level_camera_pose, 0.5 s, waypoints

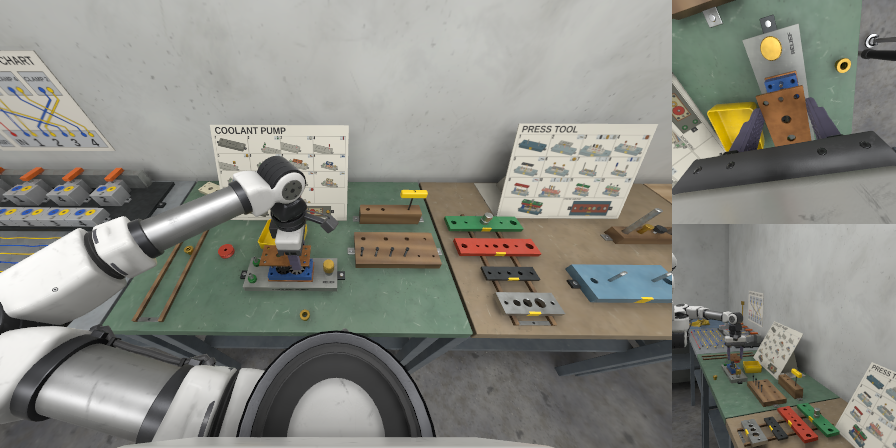R -93 462 309, 0 100 0, -2 0 -100, 59. Base. Head 0 49. Camera 576, 0 75 66, 100 0 0
R477615327500600500498500400059 B500500500 E500500

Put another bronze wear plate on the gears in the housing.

R478618327500600500498500400049
